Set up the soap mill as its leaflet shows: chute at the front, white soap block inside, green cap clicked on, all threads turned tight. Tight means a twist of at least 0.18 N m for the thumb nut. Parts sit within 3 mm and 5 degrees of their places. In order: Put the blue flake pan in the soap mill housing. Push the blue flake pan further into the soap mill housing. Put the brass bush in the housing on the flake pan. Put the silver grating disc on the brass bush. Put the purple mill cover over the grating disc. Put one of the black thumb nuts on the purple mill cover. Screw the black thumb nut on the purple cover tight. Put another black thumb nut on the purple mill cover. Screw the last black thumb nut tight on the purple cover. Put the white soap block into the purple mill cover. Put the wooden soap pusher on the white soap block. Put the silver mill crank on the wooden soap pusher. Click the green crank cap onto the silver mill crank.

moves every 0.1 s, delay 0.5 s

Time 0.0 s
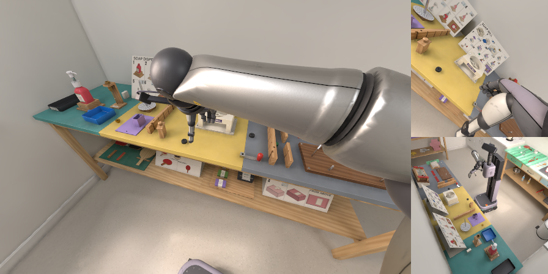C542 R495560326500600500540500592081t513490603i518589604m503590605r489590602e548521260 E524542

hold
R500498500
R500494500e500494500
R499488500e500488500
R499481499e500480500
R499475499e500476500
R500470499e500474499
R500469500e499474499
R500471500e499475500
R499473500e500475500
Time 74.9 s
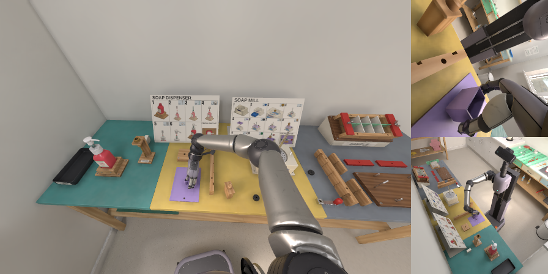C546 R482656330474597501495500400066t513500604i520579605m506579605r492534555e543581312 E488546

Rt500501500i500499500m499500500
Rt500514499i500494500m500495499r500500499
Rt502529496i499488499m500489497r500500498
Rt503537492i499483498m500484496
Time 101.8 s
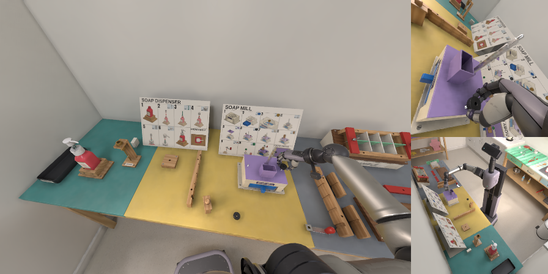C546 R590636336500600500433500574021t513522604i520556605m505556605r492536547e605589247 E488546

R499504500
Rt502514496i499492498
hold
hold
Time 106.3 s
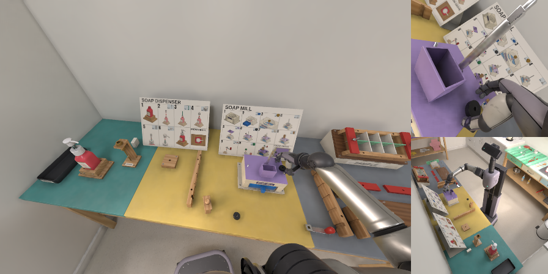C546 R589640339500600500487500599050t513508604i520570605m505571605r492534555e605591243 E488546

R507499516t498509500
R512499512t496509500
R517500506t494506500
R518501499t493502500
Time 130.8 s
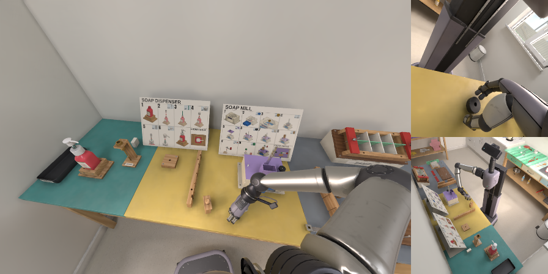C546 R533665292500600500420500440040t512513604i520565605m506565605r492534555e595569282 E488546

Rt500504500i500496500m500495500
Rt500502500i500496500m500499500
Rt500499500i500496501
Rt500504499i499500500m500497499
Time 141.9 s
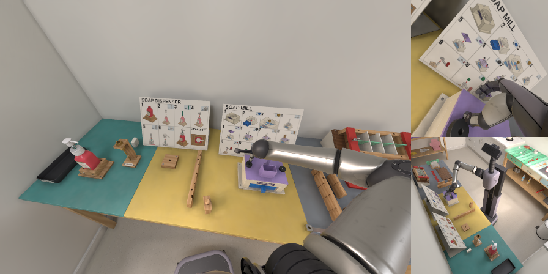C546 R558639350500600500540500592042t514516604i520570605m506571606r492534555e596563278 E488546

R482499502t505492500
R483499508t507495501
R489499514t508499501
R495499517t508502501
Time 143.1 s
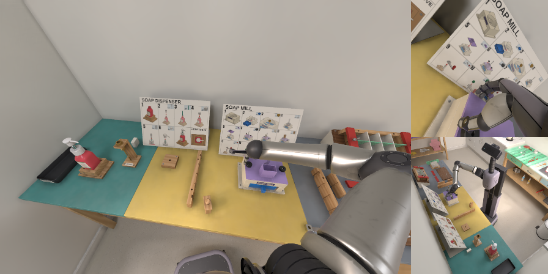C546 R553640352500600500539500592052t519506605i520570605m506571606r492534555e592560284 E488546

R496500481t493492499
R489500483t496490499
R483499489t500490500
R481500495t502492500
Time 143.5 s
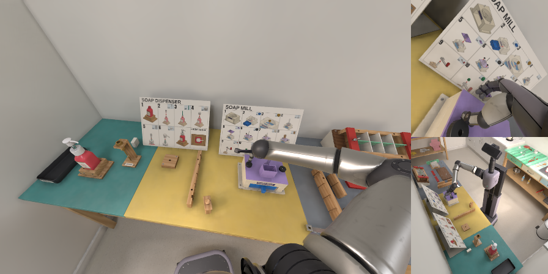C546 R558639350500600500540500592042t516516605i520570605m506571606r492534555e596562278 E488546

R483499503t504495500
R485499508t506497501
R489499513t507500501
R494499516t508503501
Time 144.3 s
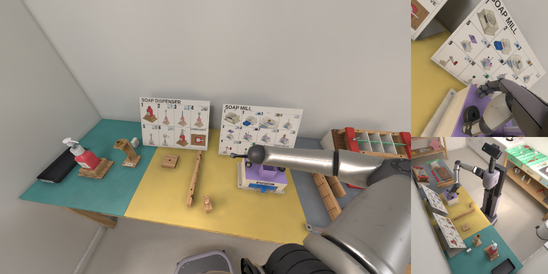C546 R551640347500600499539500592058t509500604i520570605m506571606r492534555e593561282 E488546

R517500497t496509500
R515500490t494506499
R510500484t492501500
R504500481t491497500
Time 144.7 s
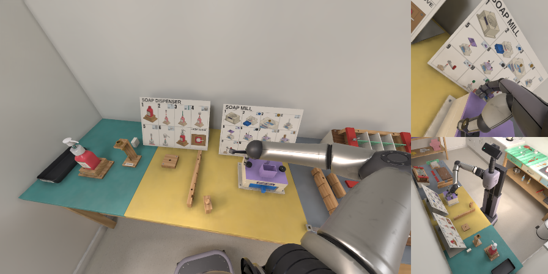C546 R553640352500600499539501592055t518503605i520570605m506571606r492534555e592560284 E488546

R496500481t492493500
R490500484t495490500
R484500489t499489500
R481500495t502489500
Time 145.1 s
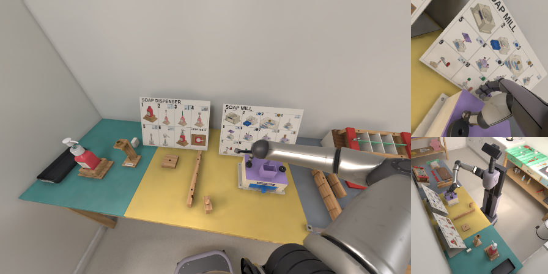C546 R558639350500600500540500592041t517517604i520570605m506571606r492534555e596562279 E488546

R482499502t504491500
R484499509t507494501
R489499514t508498501
R494499517t508502501
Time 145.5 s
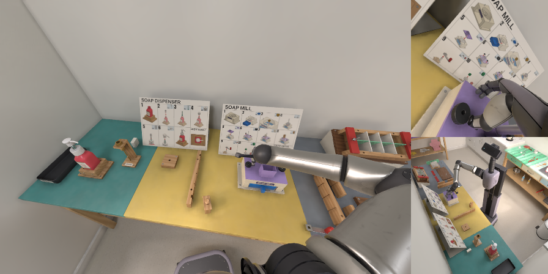C546 R556640345500600500539500592046t507512604i520570605m506571606r492534555e597563277 E488546

R502499517t507506501
R508499514t505508501
R513499509t502510500
R516499504t499510500
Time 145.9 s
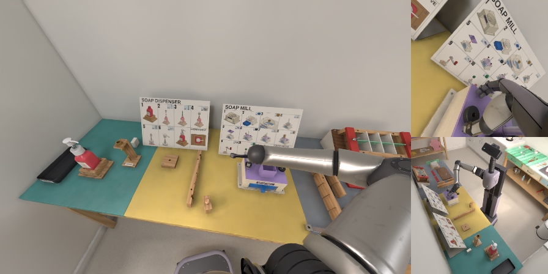C546 R551640347500600499539500592058t509500604i520570605m506571606r492534555e593560282 E488546

R517499497t496509500
R515500490t494506500
R510500484t492502500
R504501481t491498500
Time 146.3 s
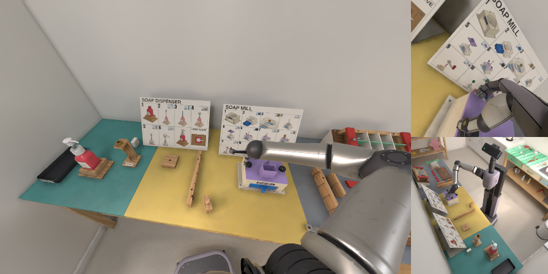C546 R553640352500600499539501592055t519503605i520570605m506571606r492534555e592559284 E488546

R496501481t492494500
R490500484t495490500
R484500489t498488500
R482500494t501489500
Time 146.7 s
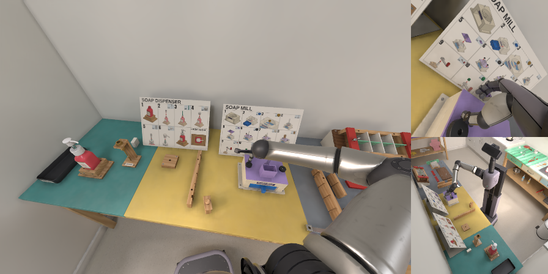C546 R558639350500600500540500592042t517516604i520570605m506571606r492534555e595562279 E488546

R486499498t504491500
R491499500t507494501
R496499500t508498501
Rt504502501
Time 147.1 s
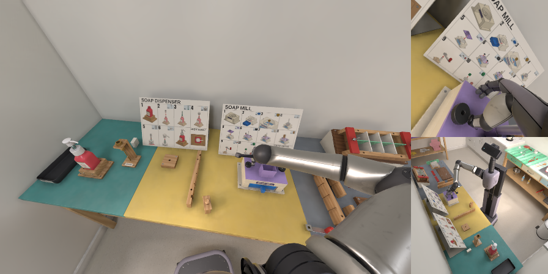C546 R556640345500600500539500592046t507512604i520570605m506571606r492534555e596563277 E488546

Rt501504500
Rt500505500
hold
R497499502t500504500
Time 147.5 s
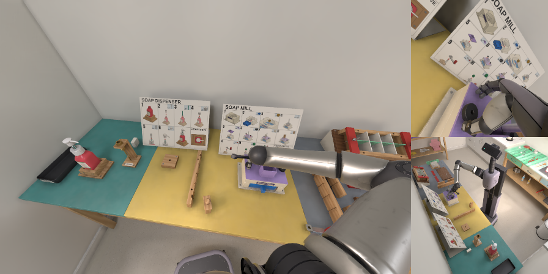C546 R553640345500600500539500592055t512503604i520570605m506571606r492534555e595561279 E488546

R494499507t500505500
R492499512e492496511
R493499516t501507500
R499499518t502508500
R506499517t501510500
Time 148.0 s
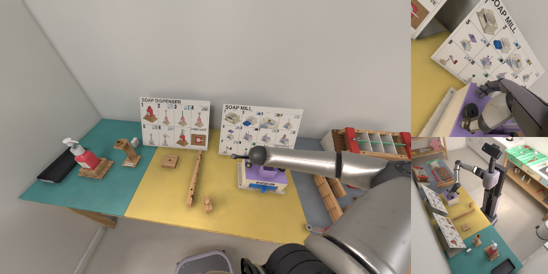C546 R553640345500600500539500592053t513505604i520570605m506571606r492534555e595561280 E488546

R512499513t499510500
R516500507t497509500
R517500499
R515500492t497500500
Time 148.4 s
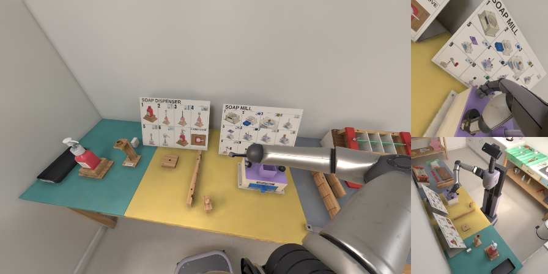C546 R551640349500600500539500592055t513503604i520570605m506571606r492534555e592560284 E488546

R510499487t499496500
R505499484t500494500
R499499483t500493500
R492500483t500491500
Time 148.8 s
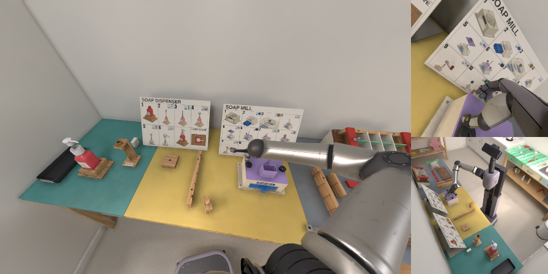C546 R555640353500600499539500592045t514513604i520570605m506571606r492534555e593560282 E488546

R486500487t501489500
R482499492t503490500
R482499500t503492500
R483499506t505496500
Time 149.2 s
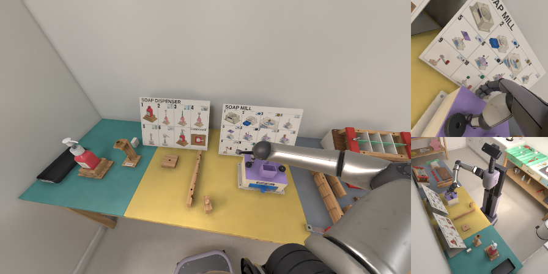C546 R558639349500600500539500592043t512515604i520570605m506571606r492534555e597563276 E488546

R487500512t505500501
R492500515t503502501
R499499516t502504501
R505499514t501505500
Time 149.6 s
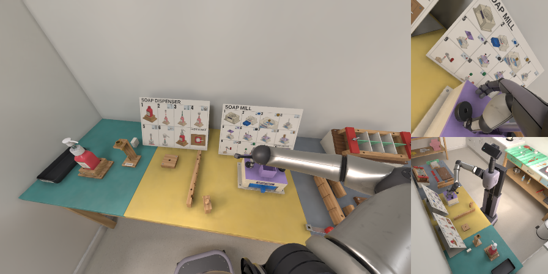C546 R554639345500600500539500592053t509505604i520570605m506571606r492534555e596562278 E488546

R511499511t499507500
R515500506t498507500
R516500500t496506500
R516500493t493505500
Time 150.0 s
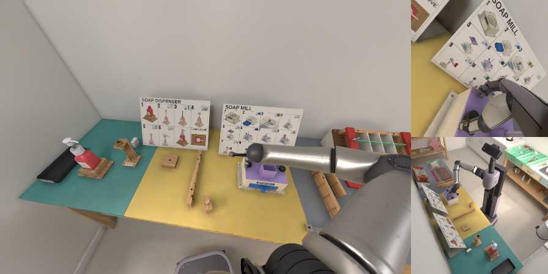C546 R551639349500600500539500592056t515501605i520570605m506571606r492534555e592559284 E488546

R513500486t492502500
R507500482t491499499
R499500481500499500500t493496499
R492500482t495493500
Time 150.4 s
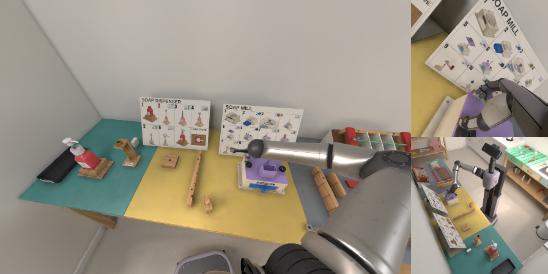C546 R555639353500600500539500592051t519507605i520570605m506571606r492534555e593560282 E488546

R487499487t499494500
R483500493t501494500
R483499500t503496500
R483499506t505497500
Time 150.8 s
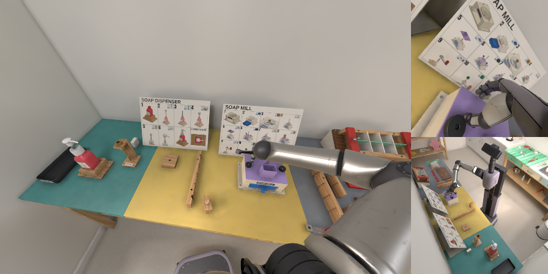C546 R558639349500600500539500592043t511515604i520570605m506571606r492534555e597563277 E488546

R486499511t507499501
R491499516t509502501
R498499518t508505501
R505499517t506507501
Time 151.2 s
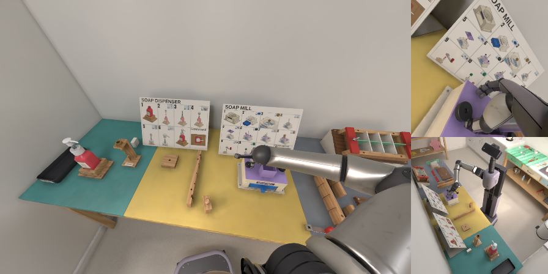C546 R554640345500600500539500592051t506507604i520570605m506571606r492534555e596562278 E488546

R512500513t503509501
R516500507t500509500
R517500499t497506500
R515499493t495504500
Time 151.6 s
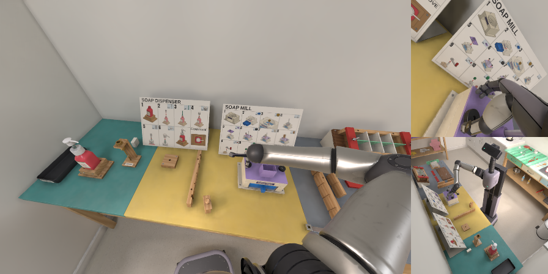C546 R551640349500600499539500592057t512501604i520570605m506571606r492534555e592559284 E488546

R512499487t493501500
R507500483t492498500
R500500482t493495500
R493500482t495492500
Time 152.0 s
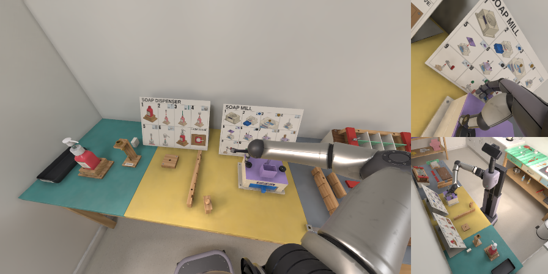C546 R555640353500600500539501592049t519509605i520570605m506571606r492534555e593560282 E488546

R487500486t497491500
R482500492t500489500e497499506
R483499496t503490500
Rt507489500
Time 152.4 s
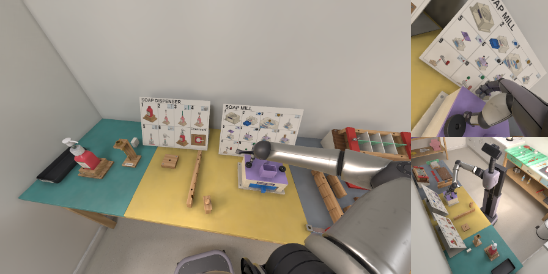C546 R558639349500600500539500592042t513516604i520570605m506571606r492534555e597562277 E488546

R493499500t509494500
Rt507498500
Rt502503500
Rt500505500
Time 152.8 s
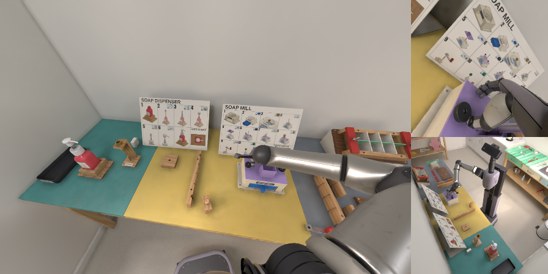C546 R555640345500600500539500592046t504512604i520570605m506571606r492534555e596563278 E488546

hold
R499499499t499505501
R497499496
R496499494500499500500t499503501i500496500m500495500
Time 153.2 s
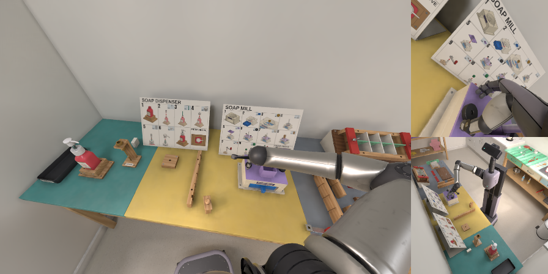C546 R553640345500600500539500592055t514503604i520570605m506571606r492534555e596563279 E488546

R496499494500493500500t499501500i500495500
R497499495500487500500t500499500i500495500m500495500
R498499496500482500500t500504499i500499500m500499499
R498500497501481500500t500502500i500498500m500499500
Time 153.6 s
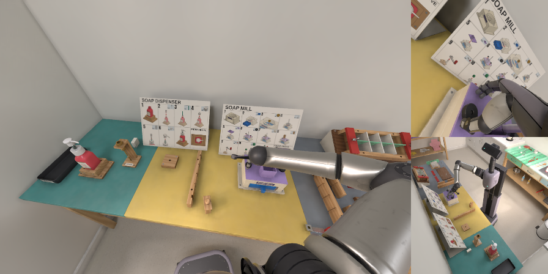C546 R553640345500600500539500592053t513505604i520570605m506571606r492534555e596563279 E488546

R498500497501480500500t500505500i500499500
R498500497500480500500t500502500m500499500
R499499497500480500500t500508500i499496500m500496499r500500499
R499500497500480500500t500501500i500499500m500499500r500500501
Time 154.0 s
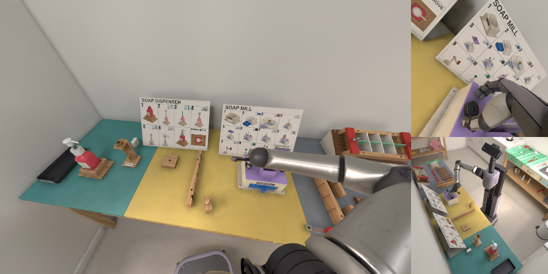C546 R552640343500600500530500596046t513507605i520566605m506566606r492534555e598565275 E488546

R499500498500480500500t500507499i500497499m500497499r500500499
R499500498501482500500t500499500i500502500m500502500r500500501
R499500499501487500500
hold
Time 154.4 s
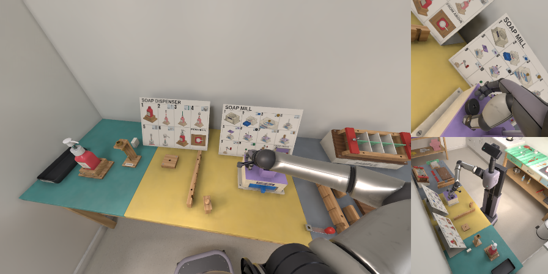C546 R551640342500600500506500600041t513512605i520565605m506565605r492534555e602570269 E488546

hold
hold
hold
Rt500505500i500495500m500496500
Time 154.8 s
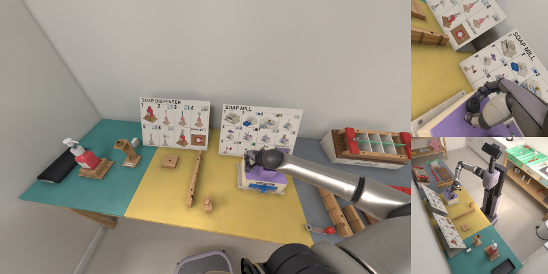C546 R551640341500600500483500598035t513516604i520563605m506563605r492534555e604576263 E488546

R498500499499501499500
Rt500505500i500495500m500496500
Rt500505500i500495500m500496500
Rt500504500i500495500m500496500
Rt500504500i500495500m500496500
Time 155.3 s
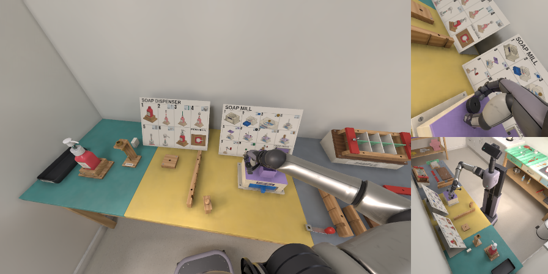C546 R551640341500600501479499598038t513514605i520564605m506565605r492534556e604576263 E488546

R499499500500501500500t500499500i500499500m500496500
R499499500500502500500m500498501
R499499499500508500500t501515496i499493498m499495498r500500499
R499500499500514500500t503529489i498486495m499489495r500500497
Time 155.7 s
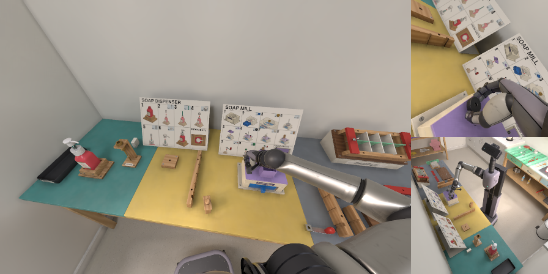C546 R551640341500600500480500598026t513520605i520558605m506560605r492534556e604575264 E488546

R499500499501519500500t503530489i498485495m499487494
R499499500501521500500t504525490m500489495
R499499501500521500500t505525491r500500498
R499499500500521500500t507528489i498484495m499487495r500500498
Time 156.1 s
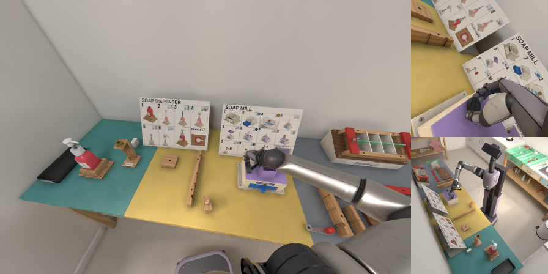C546 R551640341500600500482500598025t513519605i520557606m506557606r492534556e603575264 E488546

R499499500500521500500t508532486i498483494m499485494r500500498
R500499500500522500500t509535483i497482493m499484492r500500498
R500499500500522500500t510535483r500500498
R500499500500521500500t511535483r500500498
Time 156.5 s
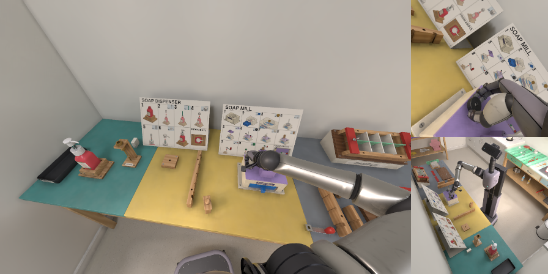C546 R551640341500600500504500600020t510523604i520555605m505556605r492534553e602569269 E488546

R500499500500521500500r500501498
R500499500500521500500
R500499500500517499500t513535483i497482493
R500499500500512499500
